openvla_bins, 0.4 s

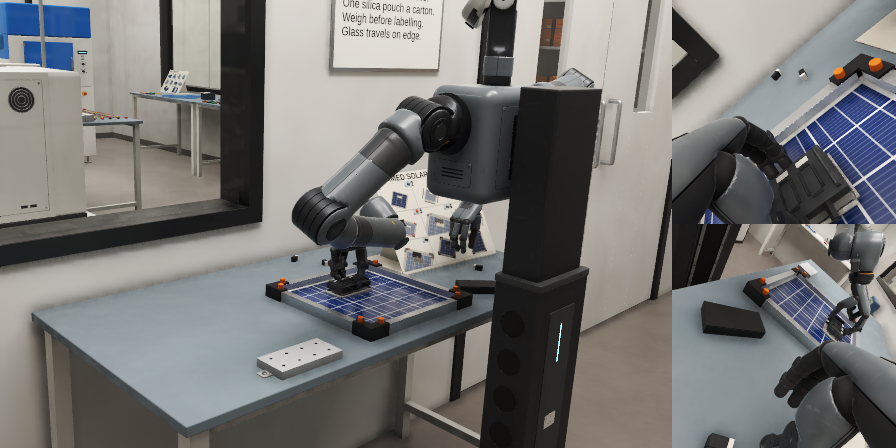R 378 62 2064, -4 97 24, -65 16 -74, 39, tips 17 19 124, 26 75 125, 6 74 125, -13 40 66. L 34 142 1840, -4 97 23, 69 20 -70, 48, tips 18 -14 124, 26 -79 125, 6 -79 124, -14 -42 57. Base. Camera 620, 4 -97 -24

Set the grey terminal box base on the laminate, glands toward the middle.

128 128 128 128 128 128 104 128 128 128 128 128 128 128 128 128 128 128 128 128 134 128 128 128 128 87 128 128 128 128 128 128 128 128 128 128 128 128 128 128 128
